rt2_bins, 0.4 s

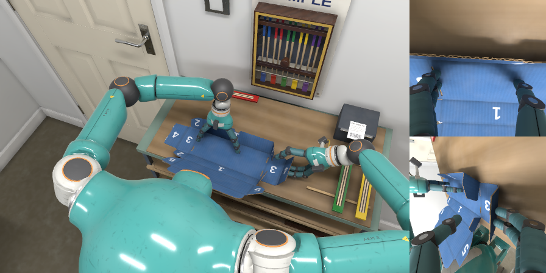R 398 -198 921, -10 78 -61, -2 -62 -79, 58, tips 0 -38 146, 12 39 146, -12 36 147. L 423 47 876, -24 2 -97, -4 -100 -1, 126, tips 0 75 146, 12 -73 147, -12 -74 147. Base. Camera -128 -234 1855, 48 29 -83, 39 -92 -9

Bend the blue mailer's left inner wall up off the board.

0 130 140 125 110 125 111 120 128 128 128 128 123 129 128 128 128 128 128 128 128 128 128 19 128 128 128 128 127 128 128 128 128 128 128 128
